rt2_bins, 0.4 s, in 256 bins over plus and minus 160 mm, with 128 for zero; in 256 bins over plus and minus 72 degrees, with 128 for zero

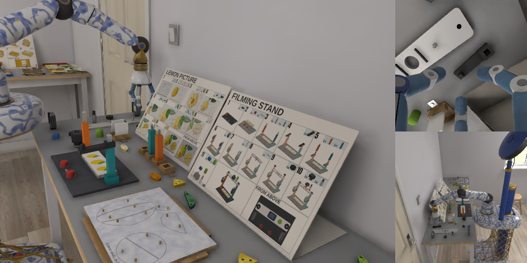R 630 71 97, -1 -2 -100, 41 -91 2, 47, tips 0 -31 146, 27 16 146, -27 16 146. Base. Camera 79 -1246 476, 51 79 -33, 85 -53 4

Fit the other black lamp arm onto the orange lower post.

0 167 122 105 129 128 153 170 128 128 128 128 128 128 128 128 128 128 128 128
